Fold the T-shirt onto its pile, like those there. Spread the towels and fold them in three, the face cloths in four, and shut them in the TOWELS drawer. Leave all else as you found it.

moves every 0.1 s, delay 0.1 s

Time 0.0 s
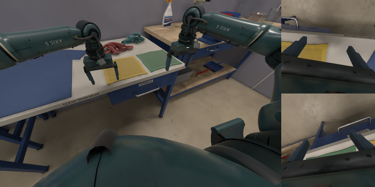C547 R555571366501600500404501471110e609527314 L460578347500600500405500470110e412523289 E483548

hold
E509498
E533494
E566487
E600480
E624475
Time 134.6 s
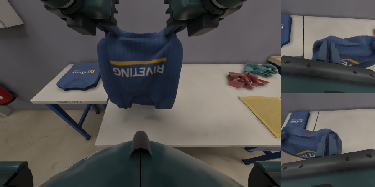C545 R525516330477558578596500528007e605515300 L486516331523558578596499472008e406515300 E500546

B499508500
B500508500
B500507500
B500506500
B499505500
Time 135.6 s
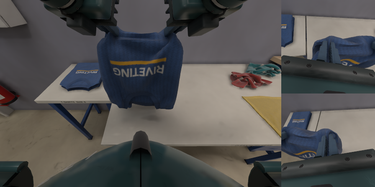C545 R525516330477558578596500528007e605515299 L486516331523558578596499472008e406515300 E500546

hold
hold
hold
hold
hold
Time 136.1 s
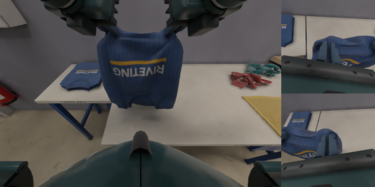C545 R525516330477558578596500528007e605515300 L486516331523558578596499472008e406515300 E500546

hold
hold
hold
hold
hold
hold
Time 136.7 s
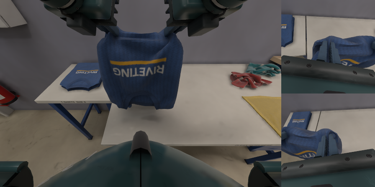C545 R525516330477558578596500528007e605515300 L486516331523558578596499472008e406515300 E500546

hold
hold
hold
hold
hold
hold
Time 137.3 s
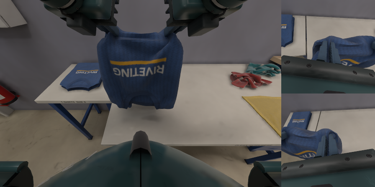C545 R525516330477558578596500528007e605515300 L486516331523558578596499472008e406515300 E500546

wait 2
B498501500
B492507500
B484516500
B476523500
B472527500
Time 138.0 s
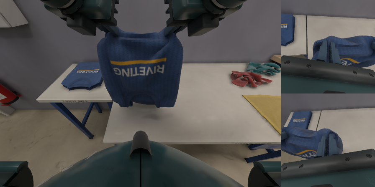C545 R525516330477558578596500528007e604515299 L486516331523558578596499472008e406515299 E500546

B472526501
B477521501
B486513500
B496505500
B501503500
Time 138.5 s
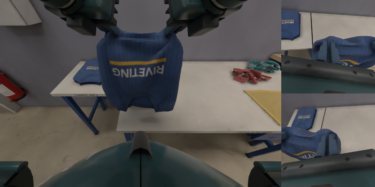C545 R525516330478558578596500528007e605515300 L486516331523558578596499472008e407515300 E500546

B501507500
B500513500
B499518500
B499523500
B499527500
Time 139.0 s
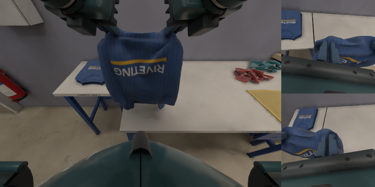C545 R525516330477558578596500528007e605515300 L486516331523558578596499472008e406515300 E500546

B499530500
B499532500
B500534500
B500536500
B499537500
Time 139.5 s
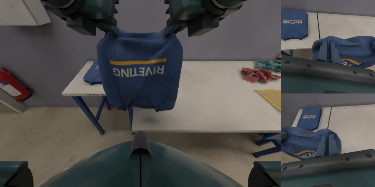C545 R525516330477558578596500528007e605515300 L486516331523558578596499472008e406515300 E500546

B499538501
B499537501
B499536500
B499535500
B499532500
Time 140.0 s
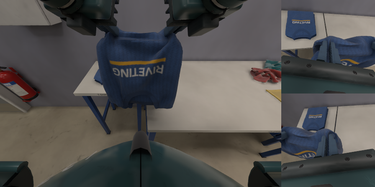C545 R525516330477558578596500528007e605515299 L486516331523558578596499472008e406515300 E500546

B500529500
B500526500
B500522500
B499518500
B499513500
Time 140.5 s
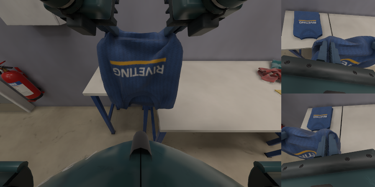C545 R525516330477558578596500528007e605515299 L486516331523558578596499472008e406515300 E500546

B500509500
hold
B504503500
B511508500
B521515500
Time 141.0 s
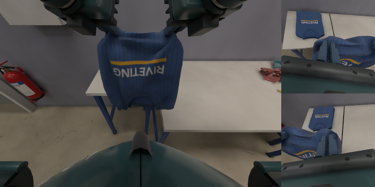C545 R525516330477558578596500528007e605515300 L486516331523558578596499472008e406515300 E500546

B530521501
B537526501
B543531500
B547533500
B549535501
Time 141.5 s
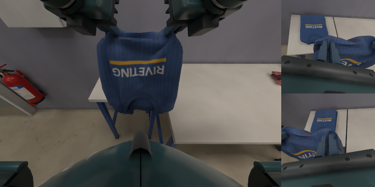C545 R525516330477558578596500528007e604515300 L486516331523558578596499472008e406515300 E500546

B549535501
B548535500
B545532500
B541529501
B535524501
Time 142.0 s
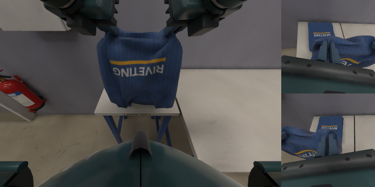C545 R525516330477558578596500528007e605515299 L486516331523558578596499472008e406515300 E500546

B528519500
B519514500
B510507500
hold
hold
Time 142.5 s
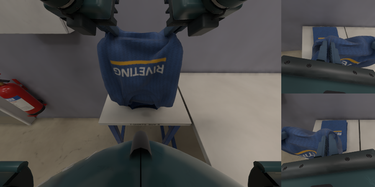C545 R525516330477558578596500528007e605515299 L486516331523558578596499472008e406515300 E500546

hold
hold
hold
hold
hold
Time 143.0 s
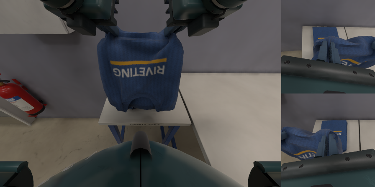C545 R525516330477558578596500528007e605515300 L486516331523558578596499472008e406515300 E500546

hold
hold
hold
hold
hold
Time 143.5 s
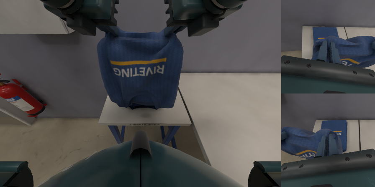C545 R525516330477558578596500528007e605515300 L486516331523558578596499472008e406515300 E500546

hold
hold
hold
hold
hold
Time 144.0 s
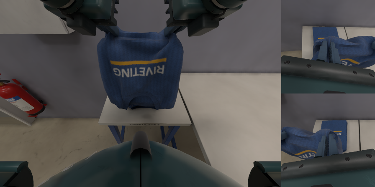C545 R525516330477558578596500528007e605515300 L486516331523558578596499472008e406515300 E500546

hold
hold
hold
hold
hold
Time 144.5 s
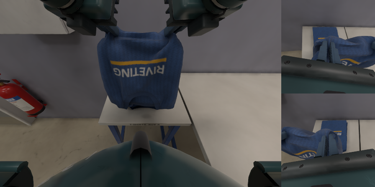C545 R525516330477558578596500528007e605515300 L486516331523558578596499472008e406515300 E500546

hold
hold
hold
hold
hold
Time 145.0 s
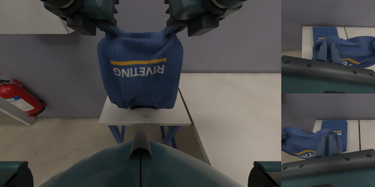C545 R525516330477558578596500528007e605515300 L486516331523558578596499472008e406515300 E500546

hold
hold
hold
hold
R502503500 L502503500
R505507500499500500500 L505507500499500501500
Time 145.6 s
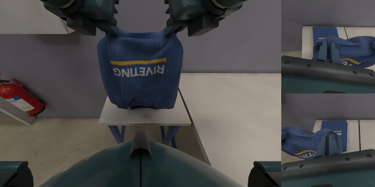C545 R525516330477558578596500528007e605515300 L486516331523558578596499472008e406515300 E500546

R508511501498500500500 L509511501
R510514503498501499500 L510514502498500501500
R508518505498501499500 L509518504498501501500
R506520508497500499500 L507520508498501501500
R504517513497500499500 L504518513498500501500
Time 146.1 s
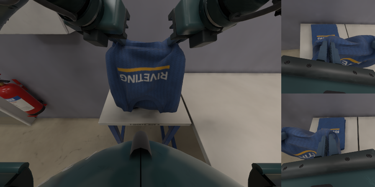C545 R529524332479561577596500527007e609519298 L491524333522561576596500472008e409517303 E500546

R502514517498500500500 L501514517498500501500
R500512519498500500500 L500511519498500500500
R500510520 L500511521498500500500
R499511521499500499500 L500511521
R500512520498500499500 L500512520499500501500
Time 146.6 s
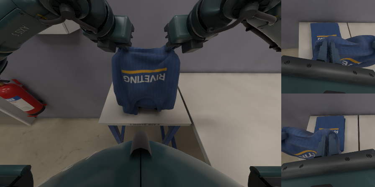C545 R530531342480564574596500527007e610525299 L491531343522564574596500472008e410522304 E500546

R500512520 L500512519498500501500
R500512520498500500500 L500513519
R500513520 L501513520499500500500
R500512519499500500500 L500513520498499500500
R500513519498500500500 L500513519
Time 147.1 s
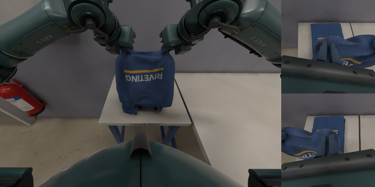C545 R530538352480567572596500527007e609530300 L492538353521567572596500472008e410527305 E500546

R500512520498501500500 L500512519498500501500
R499512518 L500512518
R499510515499500499500 L500510516499499500500
R500507512 L500508512
R500505509499500500500 L501505508499500500500
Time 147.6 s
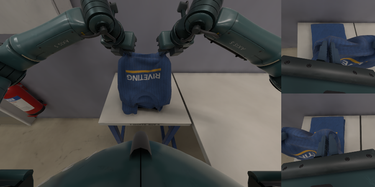C545 R529544362482569570597500526007e607533302 L491544363519569570596500474008e412531307 E500546

R500503504 L501503504
R500501501 L500501501500500500500
hold
hold
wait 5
R500502504 L500502504
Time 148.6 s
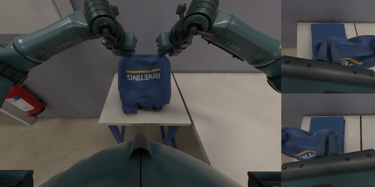C545 R530546364482570569597500526007e606534303 L492546364519569569596500473008e412532307 E500546

R500504508 L500504508
R499507513500501500500 L500507513
R499509516e495500503 L499509516500499500500
R499512519500501500500 L499512519e504502502
R499513521 L499514521
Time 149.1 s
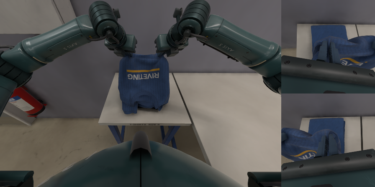C545 R529549370483570570597500524007e605535304 L491549370518570569597500474008e414533308 E500546

R499514521500501500500 L499513521500499500500
R499514521 L499515521
R499514520500501500500 L499514520500499500500
R499515520 L499515520
R500515519500501500500 L500516519500499501500
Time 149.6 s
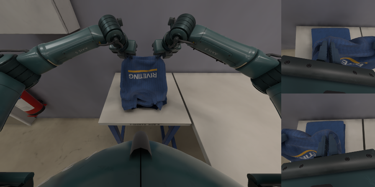C545 R529557381484570570597500523007e601538306 L491557382517570569597500476008e416536309 E500546

R500516519 L500516519
R500516519500501500500 L500516519500499500500
R500517519 L500517519
R500518518500501500500 L500518518499499500500
R500518518500501501500 L500518517
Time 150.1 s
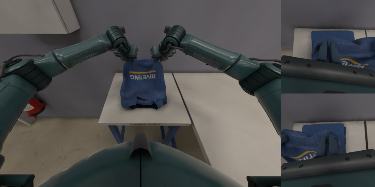C545 R529566391485571569598500521007e596542308 L491566392516571569597500477008e421540311 E500546

R500518517 L500518517
R500518517499501500500 L500518517500499500500
R500518516 L500519516
R500519516500501500500 L500520515500499500500
R500520516500501500500 L500519515
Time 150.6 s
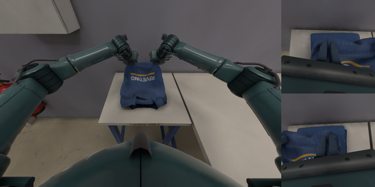C545 R529576400486572568598500520007e591546310 L491576401515572568598500479008e427544313 E500546

R500520516500501500500 L500520516500499500500
R500520515500501500500 L500520516
R500520515 L500520515500499500500
R500519516 L500520515
R500520515500501500500 L500520515
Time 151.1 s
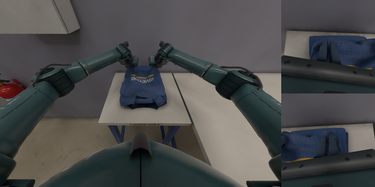C545 R529587409487572568598500518007e584550312 L491587410513572568598500481008e434549314 E500546

R500521515 L500520515501499500500
R500521515501501500500 L500521514
R500519513 L501520512
R500517511 L501517511500499500500
R500513509 L500513509
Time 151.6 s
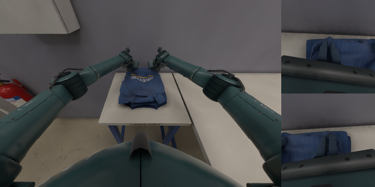C545 R529598416488572569599500517007e574554314 L491598417513572568598500481008e445553315 E500546

R500510506500501500500 L500509507
R500505503 L500505504
L500503501
R500501501
hold
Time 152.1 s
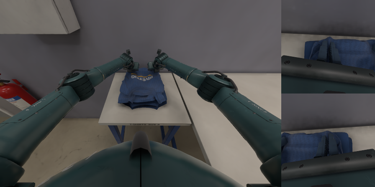C545 R529601419489572569599500516007e570555314 L491601419512572569598500482008e451554315 E500546

hold
R500502501 L499502501
R501502501500500500507 L498502501500500500505
R502502501 L497502501
R504502501500500500515 L496502501500500500511
R504502501 L496502500
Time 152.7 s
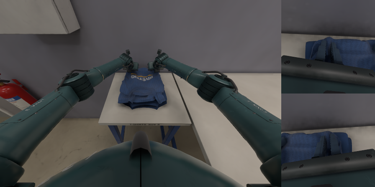C545 R530601419489572569599500516018e570555314 L490601420513572569598500482018e451554315 E500546

R504502501500500500513 L496502500499500500513
R504502501 L496502500
R504502501500499501511 L497502501500500500510
R503502500 L497502500
R503502500499500500504 L497502500499500500505
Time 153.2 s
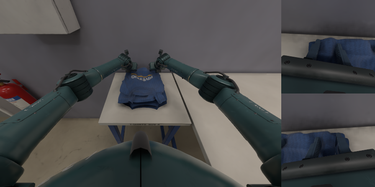C545 R532601419488571569599500517044e571555314 L488601420513572569598500482043e449554315 E500546

R502502500 L497502500
R501502501 L499502500
hold
R501502500
L499502500
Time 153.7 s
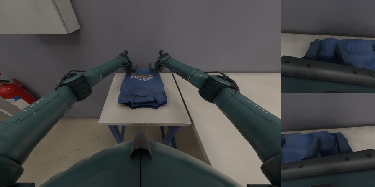C545 R533602419488572569599501517048e571555314 L487601420513572568598500482048e449554315 E500546

hold
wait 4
R503495499500500499503 L497496499500500501503
R506487498500500499505 L494488497500499501504
R507478493 L493479493
R507471487500499499500 L493473488500501501500
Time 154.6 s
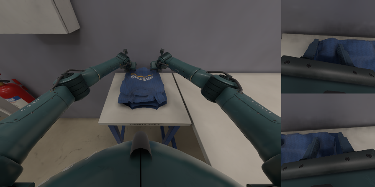C545 R534599418488572569599500517053e574555313 L486599419512572568598500483052e446553314 E500546

R506470478500498499500 L493472478500502500500
R505474470501497500500 L494474470501502500500
R504478464501497500500 L496478464501503500500
R503481462501497500500 L498481461501503500500
R502484461501497501500 L498484459501503499500
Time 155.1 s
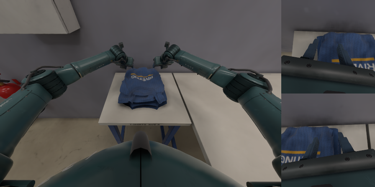C545 R537585406487571569598499520053e592551309 L483586406514571569598501480052e426550312 E500546

R501487460501497501500e530496484 L498487459501503499500
R500490458502497500500e528494484 L499489458501503499500
R499491458502497500500e525496484 L500491458501503500500
R499492459501498501500 L501493458501503500500
R499493458501498501500 L501493458501503499500
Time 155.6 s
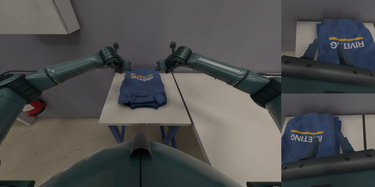C545 R537579384482568571597499525053e607549301 L482579384518569570597501475052e409549305 E500546

R499494458502497500500 L501494458502502499500e482498488
R499496457502497500500 L502495458502502499500e484497489
R498497461502498501500 L502496462502502499500
R497498466 L502498466501502500500
R498499473501499500500 L502499473501502500500
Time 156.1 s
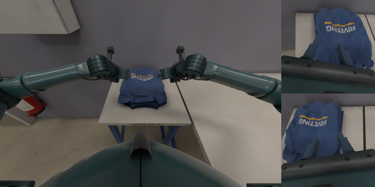C545 R537575362478565573596499529053e617549293 L482575362522565572596500471052e400548299 E500546

R498500481 L502499481
R499501490500499500500 L501500490
L501500497
R500500500
hold
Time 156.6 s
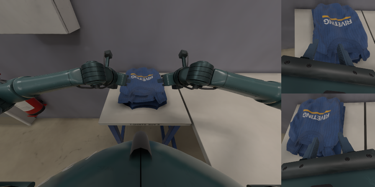C545 R536575353477565573595499530053e619550290 L483575353523565573595501469052e398549297 E500546

R500500501500500500497 L500501500500500500497
R500504502498501500500 L499504502498499500497
R499508504496503499496 L499508503496498501497
R499513507493504498500 L499513506494496502500
R499518509491505498496 L498519507492495502495
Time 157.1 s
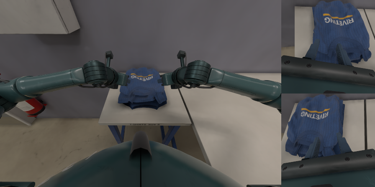C545 R536577354480568571596500528046e618550291 L483577354521568571596500471046e399549297 E500546

R499523510491505498500 L498523508491495502500
R499525510491505498497e489502510 L498525508491496502497
R500526509492503499500 L498527508492497502500
R500526508493501499500 L499527507493498501500
R500526506495500499500 L500525505495499501500e504505502
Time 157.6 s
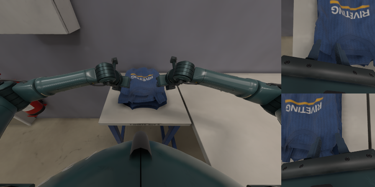C545 R536590359487579560598501521039e612552297 L482590358513579560598500478038e404552300 E500546

R499522505497500499497 L501522504497500501500
R500517503498500500500 L501517503498500500500
R500512502499500500500 L500512502499500500497
R500507500 L500506501
hold
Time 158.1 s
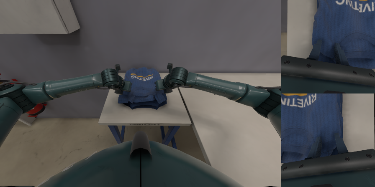C545 R535600361488582556598500521036e610556297 L482600360513582557598500479035e406555301 E500546

L500500500
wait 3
R500501499 L500501499
R500502498 L499501498499500500500
R499503496 L499503496
R499504495 L500503495
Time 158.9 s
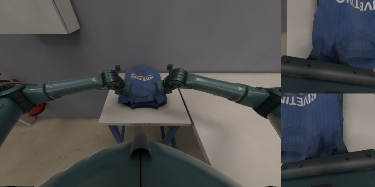C545 R535600360488582556598500520036e610557297 L482600360513582556598500479035e406556301 E500546

R499504496 L500503495
R500503497 L500502497
R500501498499500499500
hold
hold
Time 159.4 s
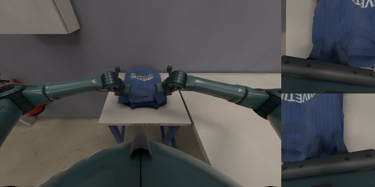C545 R535602359488582556598500520036e610557297 L482602358513582556598500479035e405556300 E500546

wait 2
R499501500 L500501500
hold
R500502500 L500502500
L500502500
R500502500 L500503500
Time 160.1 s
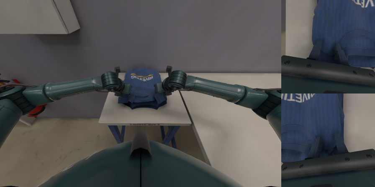C545 R535602359489582556598500520036e610557297 L482602358513582556598500479035e405557300 E500546

hold
L500503499
R500501500
L500502500
R500502500 L500502500
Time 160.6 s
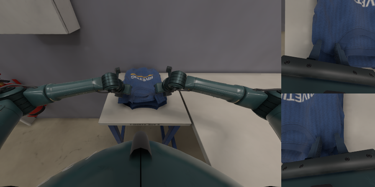C545 R535602359489582556598500520036e610558297 L482603358513582556598500479035e405557300 E500546

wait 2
R500501500
L500503500499500501500
hold
R500502500
R500502500500500500494 L500502499499500500494
